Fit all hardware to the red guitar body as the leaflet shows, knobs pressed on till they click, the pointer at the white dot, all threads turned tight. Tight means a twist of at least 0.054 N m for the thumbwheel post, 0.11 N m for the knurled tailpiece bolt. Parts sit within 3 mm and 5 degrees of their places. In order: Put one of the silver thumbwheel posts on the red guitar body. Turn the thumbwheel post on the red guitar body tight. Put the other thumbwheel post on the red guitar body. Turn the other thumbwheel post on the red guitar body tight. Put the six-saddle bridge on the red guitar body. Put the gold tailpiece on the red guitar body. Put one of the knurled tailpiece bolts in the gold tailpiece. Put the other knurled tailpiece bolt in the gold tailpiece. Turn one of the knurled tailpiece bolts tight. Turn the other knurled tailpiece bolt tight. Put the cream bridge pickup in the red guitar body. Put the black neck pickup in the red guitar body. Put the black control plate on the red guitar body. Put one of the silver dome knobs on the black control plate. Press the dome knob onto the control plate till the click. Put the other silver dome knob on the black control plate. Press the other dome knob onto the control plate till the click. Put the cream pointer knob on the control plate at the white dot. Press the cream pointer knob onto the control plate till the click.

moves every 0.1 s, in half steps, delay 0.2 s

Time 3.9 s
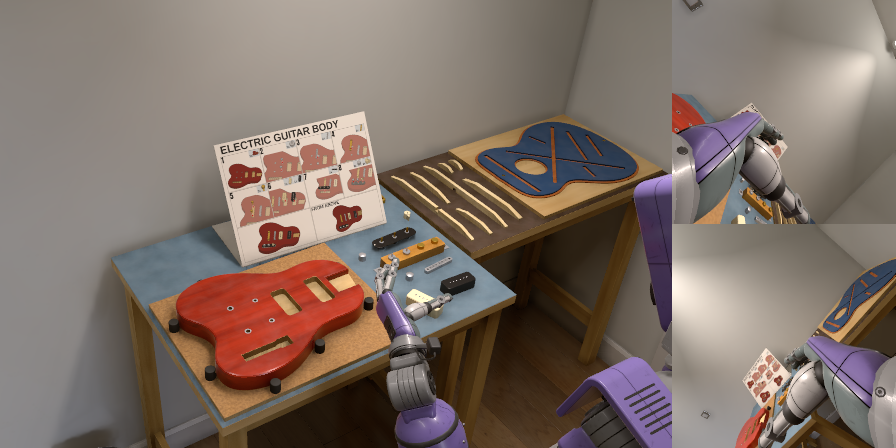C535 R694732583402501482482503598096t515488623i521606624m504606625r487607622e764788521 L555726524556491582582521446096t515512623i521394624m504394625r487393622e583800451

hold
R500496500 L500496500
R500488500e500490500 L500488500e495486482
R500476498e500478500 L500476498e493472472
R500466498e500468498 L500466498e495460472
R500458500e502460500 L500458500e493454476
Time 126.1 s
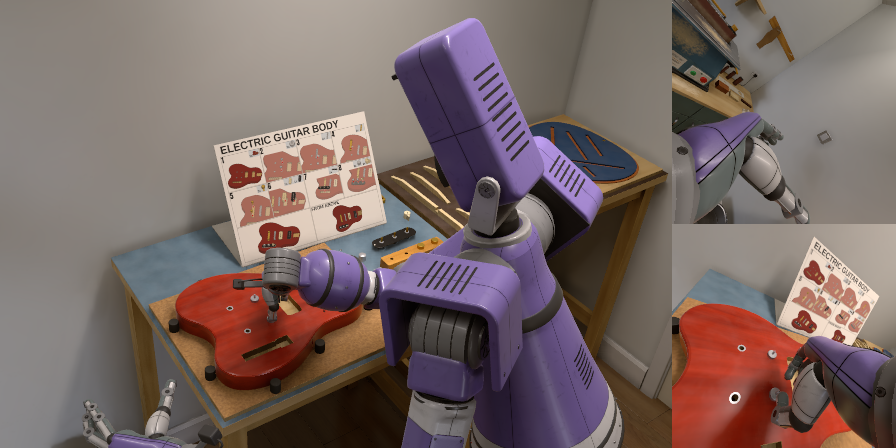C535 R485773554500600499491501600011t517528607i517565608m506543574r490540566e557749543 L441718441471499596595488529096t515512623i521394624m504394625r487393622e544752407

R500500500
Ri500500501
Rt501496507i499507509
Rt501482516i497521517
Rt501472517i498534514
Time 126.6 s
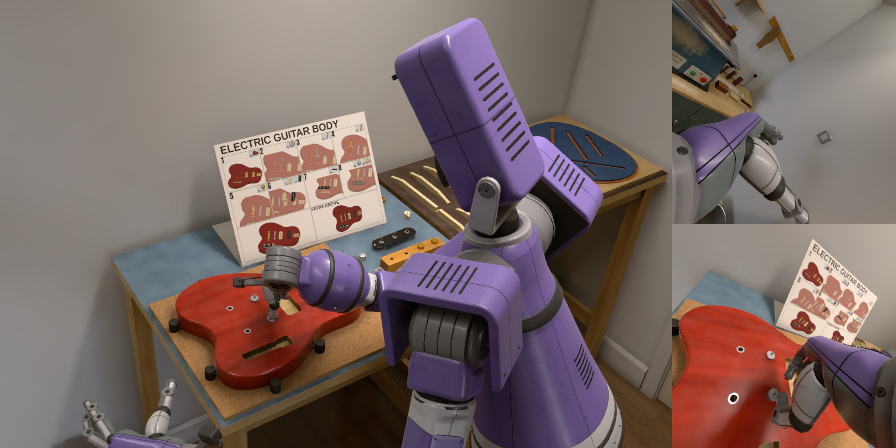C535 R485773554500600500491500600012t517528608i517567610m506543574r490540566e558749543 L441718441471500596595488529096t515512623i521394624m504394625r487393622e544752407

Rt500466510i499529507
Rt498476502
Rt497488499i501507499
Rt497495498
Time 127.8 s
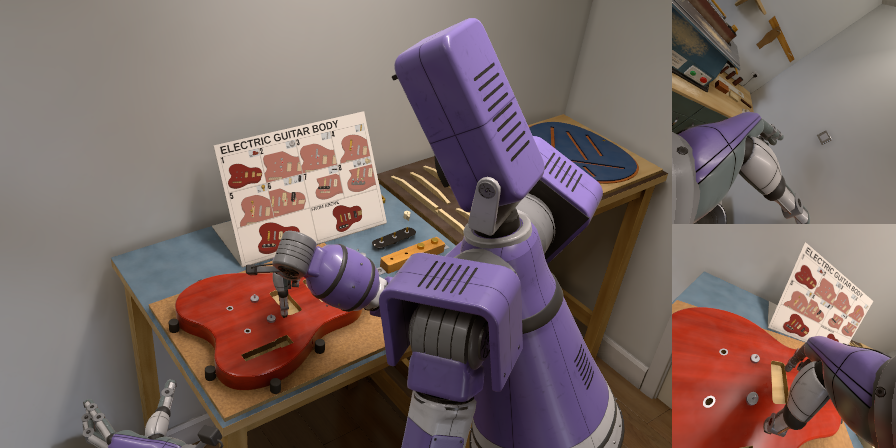C535 R495767561502600500486500599046t515506624i515590625m506543575r490540566e566755537 L441718441471499596595488529096t515512623i521394624m504394625r487393622e544752407

R589498564505484486500t500511500i500487500e565522529
R585498562505484488500t500509500i500488500
R585500562503484488500t500498500i500499500
R587502564503484488500t501505499i501493499m500500498r500500499
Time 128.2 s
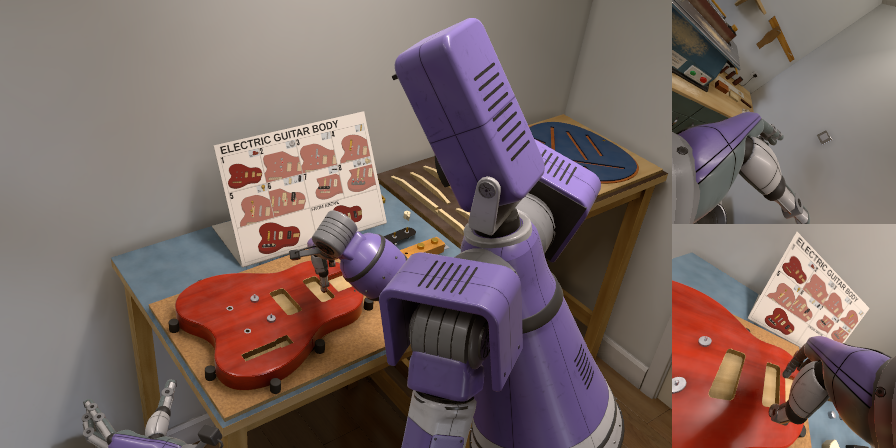C535 R517766577512599504473500596021t515522624i515573625m506543575r490540566e580760543 L441718441471499596595488529096t515512623i521394624m504394625r487393622e544752408

R589504564505484488500t500501500i500497500m500501500r500500501
R585506562505484488500t500503500
R583508562505486488500t499502501i499498501m500500501r500500501
R580510557504486490500t500507499i500494499m500500499r500500499e589490530
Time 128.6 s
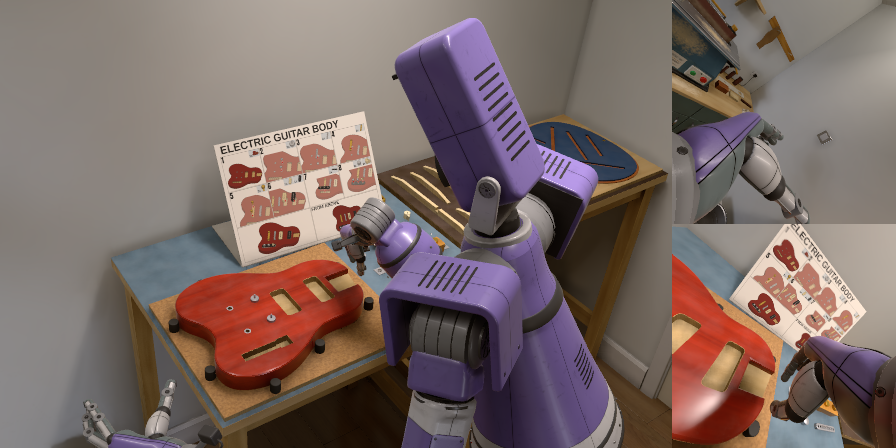C535 R537767591520598508461500592017t515525624i516568625m506544574r490540566e598761551 L441718441471499596595488529096t515512623i521394624m504394625r487393622e544752408

R572510551504488492500t500501500i500499500m500499500r500500499
R552506538504490494500t500501500
R527504519t500498501m500500501
R508502504t500499500
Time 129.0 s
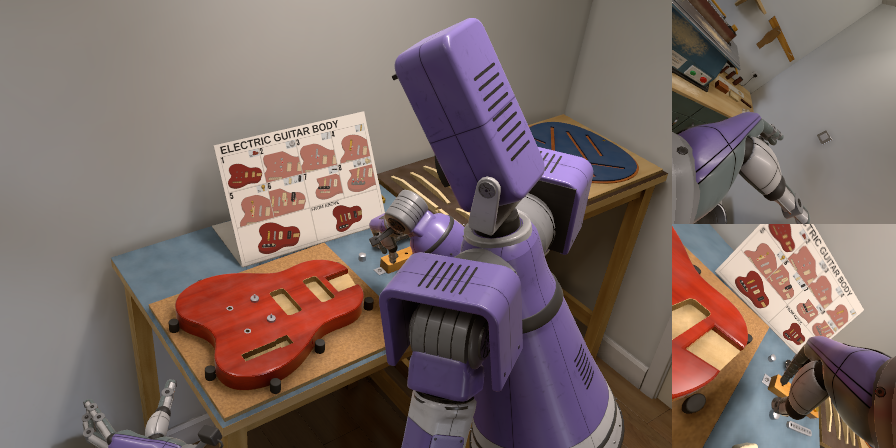C535 R551768601525596513453500588011t515528624i516565625m506543574r490540566e614759555 L441718441471499596595488529096t515512623i521394624m504394625r487393622e544752408

hold
hold
R502502502
R514508511500498498500
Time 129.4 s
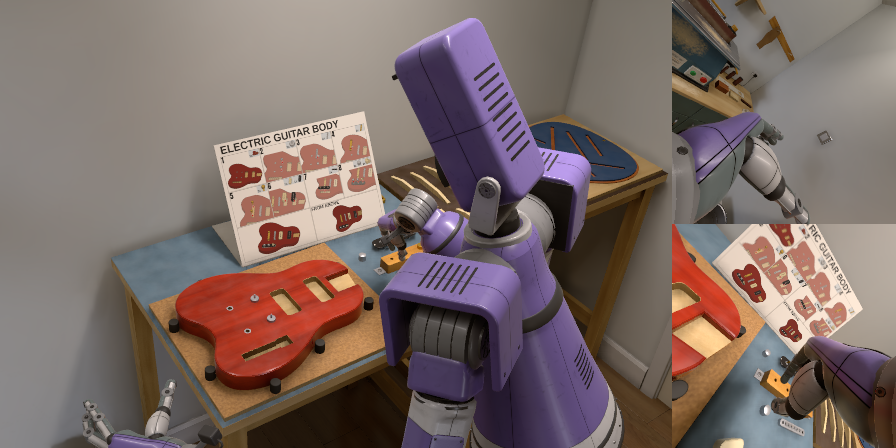C535 R553768603525596514452500588013t515527624i515567625m506543574r490540566e616758555 L441718441471500596595488529096t515512623i521394624m504394625r487393622e544752408

R535520528500494494500
R562530545502490492500e564486491
R584534558502486492500e583478486
R595526564506486492500e591468488
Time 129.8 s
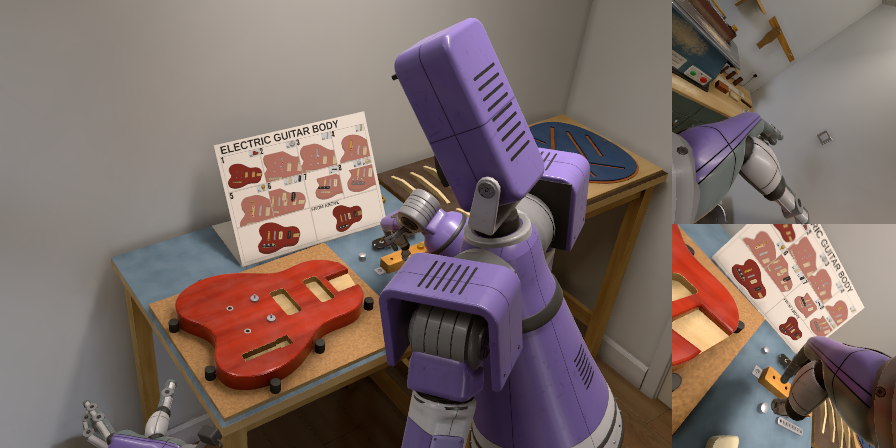C535 R559771607527595515449501586014t515527624i515567625m506543574r490540566e624757555 L441718441471500596595488529096t515512623i521394624m504394625r487393622e544752407

R592514560508486492500e583462490
R576502549508488494500e566466491
R549498532506494496500e542476496
R519498513
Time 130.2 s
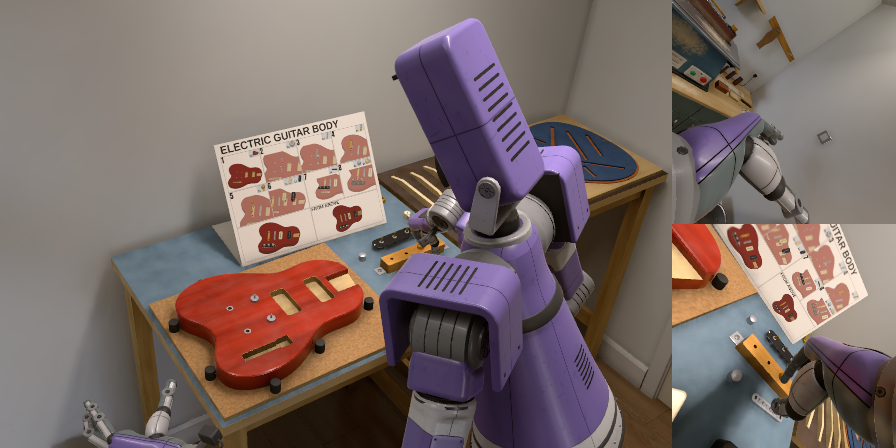C535 R579776620531593522440501580014t515527624i515567625m506543574r490540566e641749552 L441718441471499596595488529096t515512623i521394624m504394625r487393622e544752407

R504498504
R500500500
hold
hold
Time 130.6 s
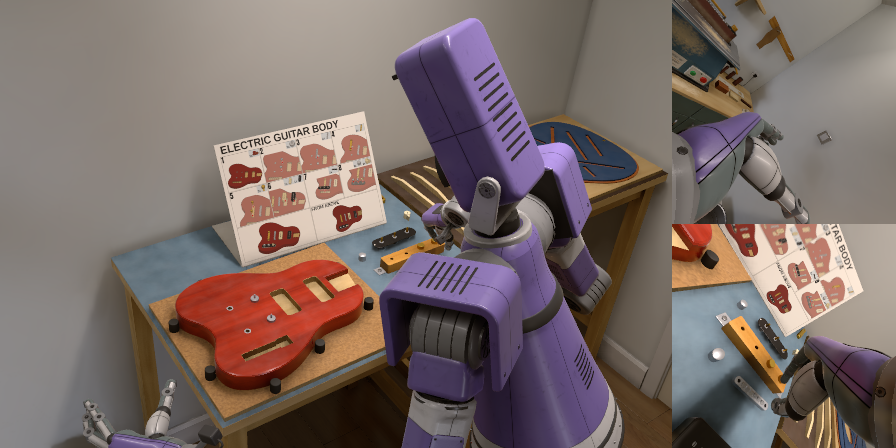C535 R583775623532592524439500579014t515527624i515567625m506543574r490540566e643748552 L441718441471500596595488529096t515512623i521394624m504394625r487393622e544752407

R500512500500498500500
R500524500
R500528498
R500528498
R500518498500500502500
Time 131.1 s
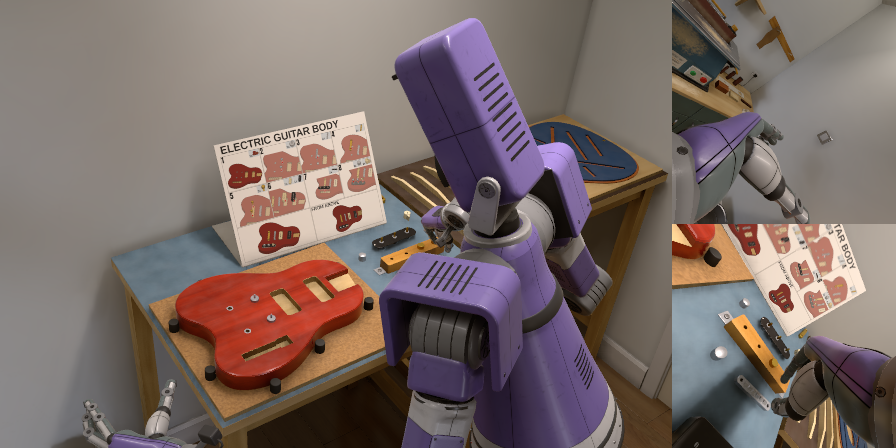C535 R583779623532592524439500579014t515527624i515567625m506543574r490540566e643748550 L441718441471500596595488529096t515512623i521394624m504394625r487393622e544752407

R500506500
hold
hold
hold
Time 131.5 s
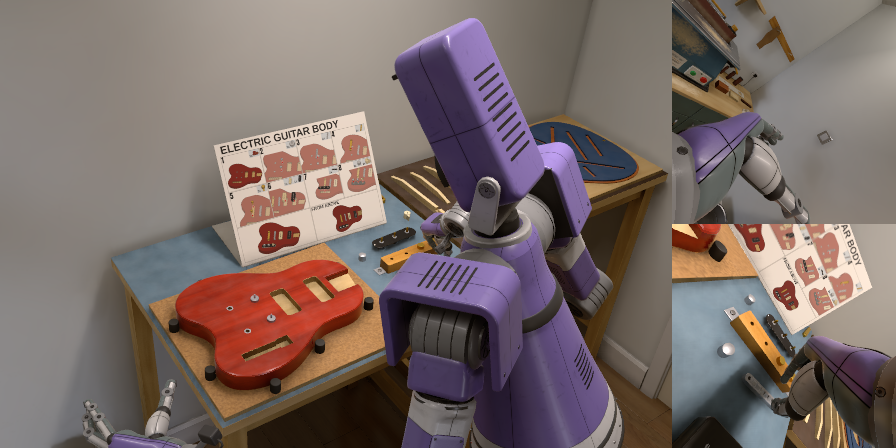C535 R583782622531592524439500579014t515527624i515567625m506543574r490540566e643749549 L441718441471500596595488529096t515512623i521394624m504394625r487393622e544752407

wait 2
R500522502
R498544502502500498500
R498546502
R500536500
R500522500
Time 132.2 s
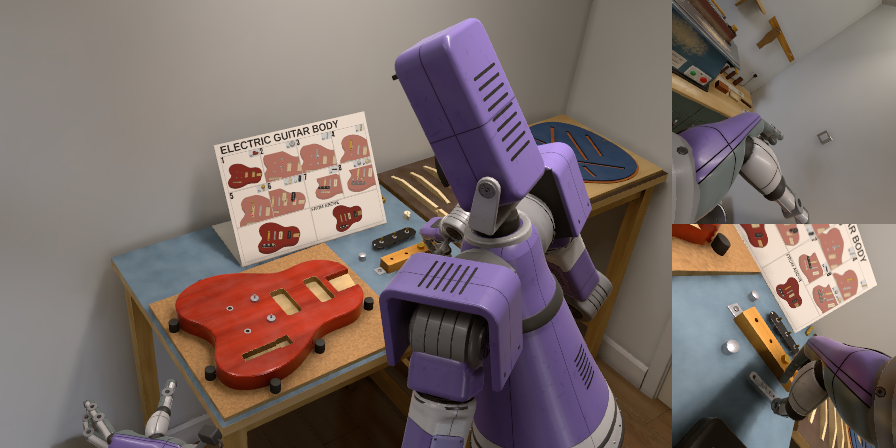C535 R583788623532592525439500579014t515527624i515567625m506543574r490540566e642750547 L441718441471500596595488529096t515512623i521394624m504394625r487393622e544752407

hold
hold
hold
Ri499500500
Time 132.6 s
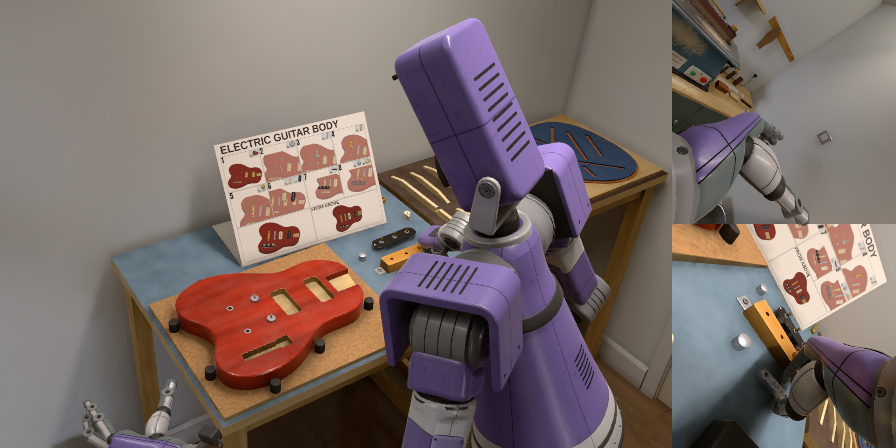C535 R583792623532592525439500579013t514527624i515567625m506543574r490540566e642750546 L441718441471500596595488529096t515512623i521394624m504394625r487393622e544752407

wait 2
Rt500504500i500495500
hold
Rt501504500i501495500
Rt501504500i501494500
hold
Rt500504500i501494500
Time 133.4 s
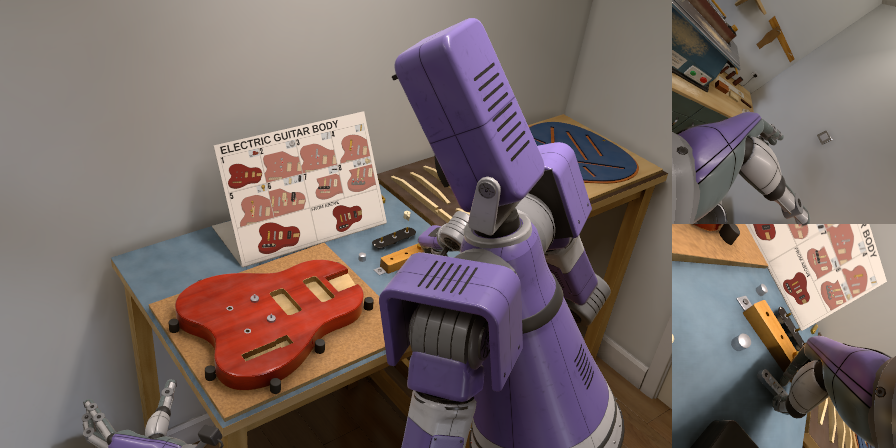C535 R583791623532591525439499579007t515531624i515563626m506543574r490540566e642750546 L441718441471500596595488529096t515512623i521394624m504394625r487393622e544752407

Rt500504500i501493499
Rt500499500i501493499
Rt500503499i501494498
Rt501509497i502490496m500500497r500500498
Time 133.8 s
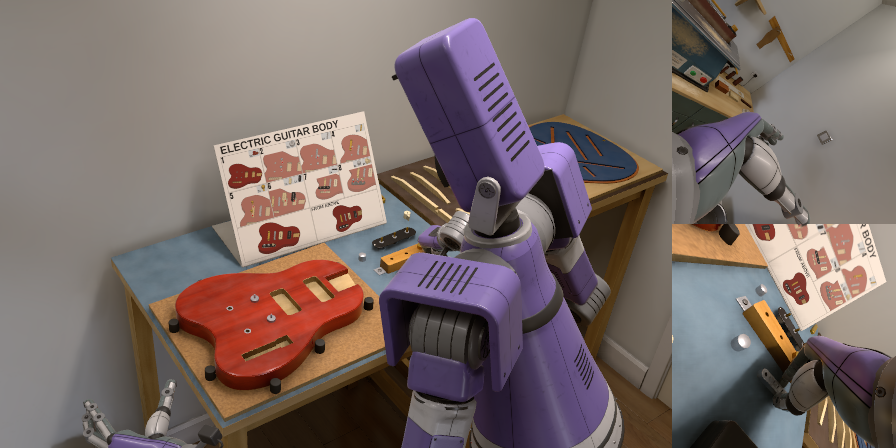C535 R583791623532591525439499579004t515532625i516558626m506543574r490540566e642750546 L441718441471500596595488529096t515512623i521394624m504394625r487393622e544752407

Rt501516495i502487495r500500497
Ri502486495m500500497
Rm500500497r500500497
Rm500500497r500500497
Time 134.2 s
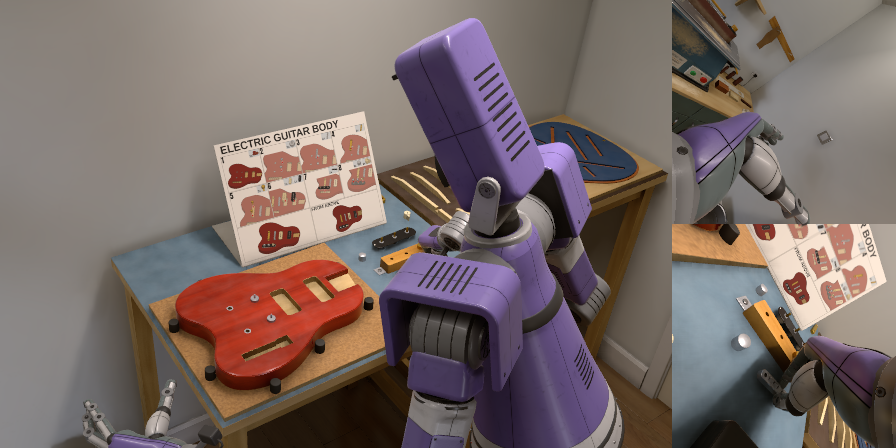C535 R583791623532591525439499579002t515534624i516557625m506544571r490540563e642750546 L441718441471500596595488529096t515512623i521394624m504394625r487393622e544752407

Rm500500497
Rm500500497r500500497
hold
R498488498t502514496m500500497r500501497
R490464494500498500500
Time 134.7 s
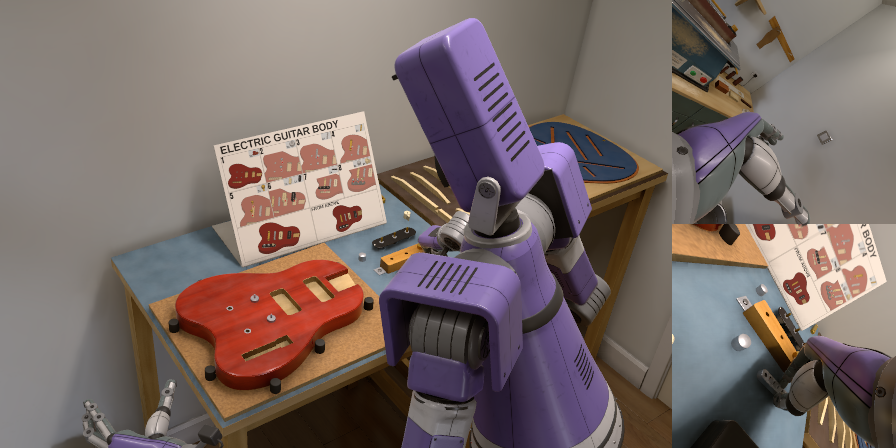C535 R583791623532591525439499579002t515534624i516557626m507544568r490540559e642750546 L441718441471500596595488529096t515512623i521394624m504394625r487393622e544752407

R471446483500490500500t502510497i502491497m500500497
R445444466500480500500t501506498i501494498r500501499
R430452455500470500500t501507498i501493498m500501498r499502499
R424462451500466500500t501509497i501491497
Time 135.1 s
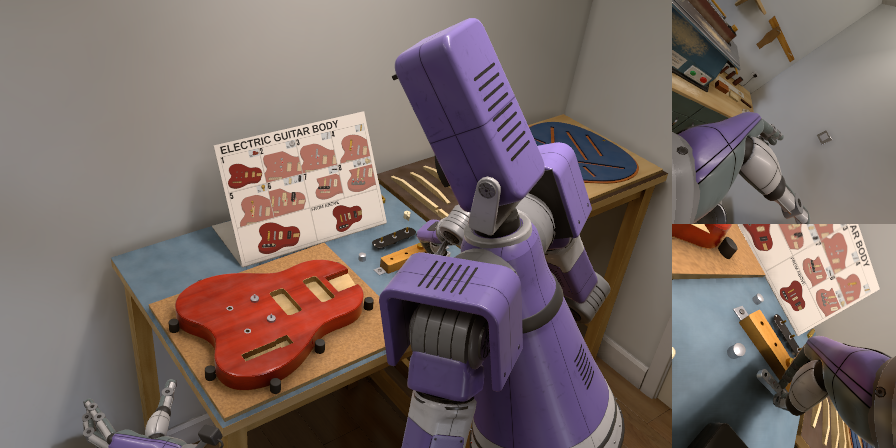C535 R578783620530592527434500575002t515534624i516557626m507544565r490541557e641750550 L441718441471500596595488529096t515512623i521394624m504394625r487393622e544752407

R422470449500464500500t501511497i502490497
R422474451500462500500t501512496i502488496
R422478451498462500500t501513496i502487495m500500499
R420482449498462500500t501514496i502486495
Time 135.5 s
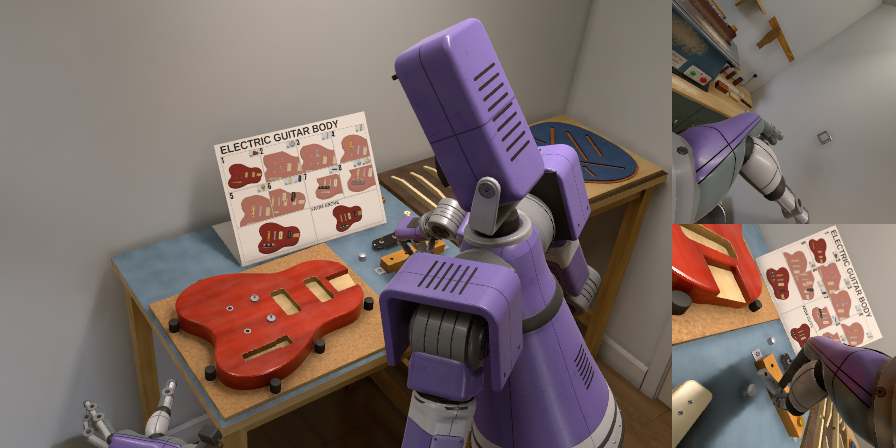C535 R559775608521591535415499553003t516534624i516558626m507545563r489543556e637750556 L441718441471500596595488529096t515512623i521394624m504394625r487393622e544752407

R420482449500462500500
R420484447500462502500
R420486449498462502500
R418486448498462500500
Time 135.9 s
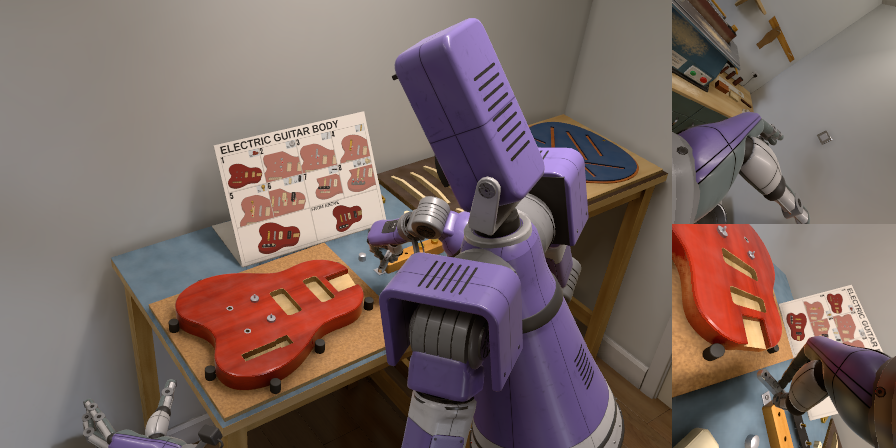C535 R541771597511591540404500527002t515534624i516558626m507545563r489543556e628751564 L441718441471500596595488529096t515512623i521394624m504394625r487393622e544752407

R420488451498462500500
R420490451498462502500
R418490448500462502500
R420492449500464502500
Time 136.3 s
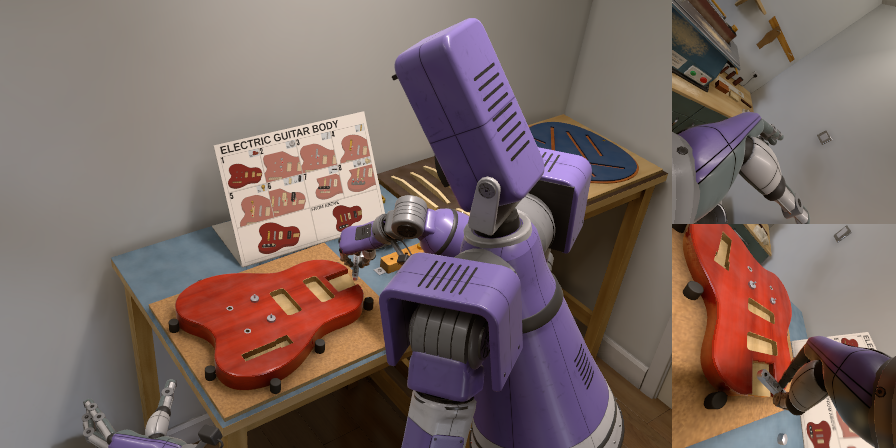C535 R522768586499591541400500498002t515534624i516558626m507545563r489543556e615752570 L441718441471500596595488529096t515512623i521394624m504394625r487393622e544752407

R416494448498462500500
R418496448498462500500
R418496448500462502500
R418498448500462502500
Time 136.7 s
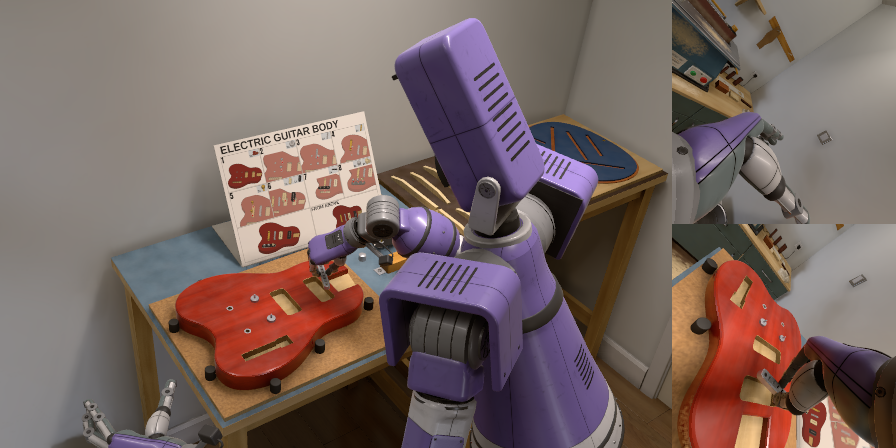C535 R506767577490591539404501474002t515534624i516558626m507545563r489543556e599752573 L441718441471500596595488529096t515512623i521394624m504394625r487393622e544752407

R420502451498468500500
R422506453498476502500
R436512459498484502500
R457520472500492502500t503514496
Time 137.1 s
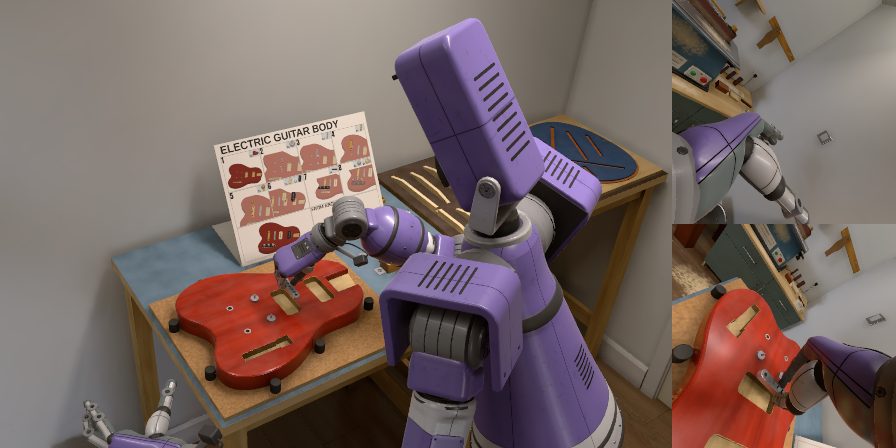C535 R486767564479591535414501448002t515534624i516558626m507545563r489543556e583750572 L441718441471500596595488529096t515512623i521394624m504394625r487393622e544752407

R479520487
R492510496
Rt501511496i501488496
Rt501507497i501492497
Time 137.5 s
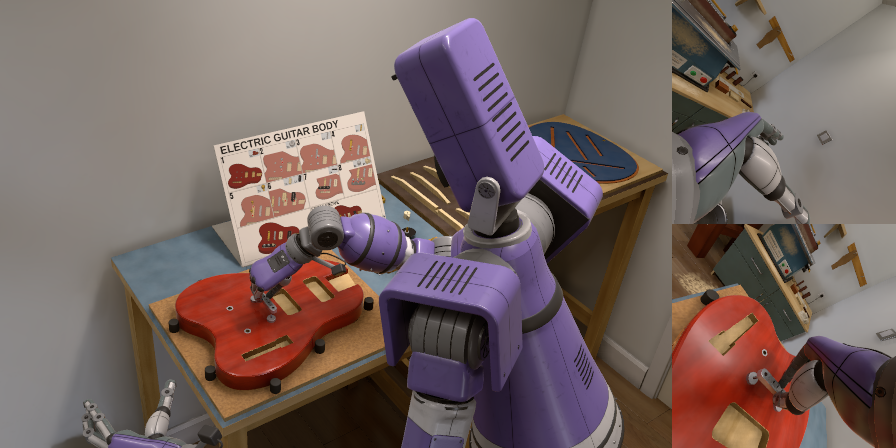C535 R480771560478591534416500445002t516534624i516558626m507545563r489543556e578750569 L441718441471500596595488529096t515512623i521394624m504394625r487393622e544752407

Rt500505498i500494498m500500501
Ri501494498m500500502r500499501
hold
hold
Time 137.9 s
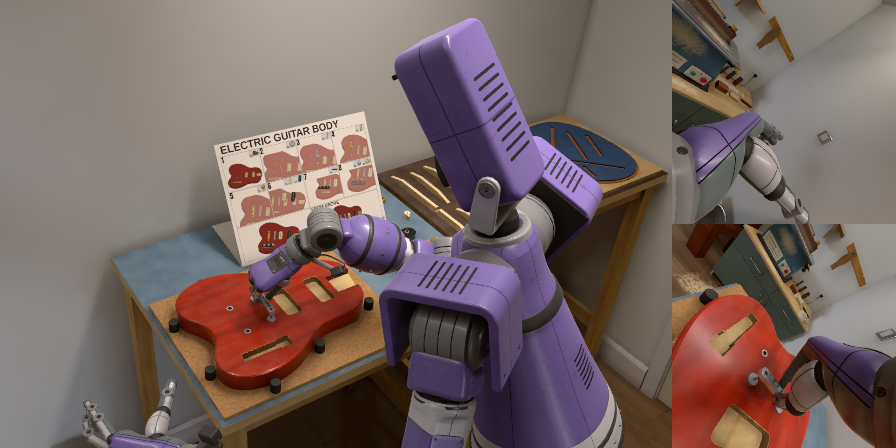C535 R480771560477591534416500445003t516533624i516558626m507545564r489543557e578750569 L441718441471500596595488529096t515512623i521394624m504394625r487393622e544752407

R500502502500498500500
R500504502500494498500
R500506504498494498500
R500506504498494500500
R500506504500494500500
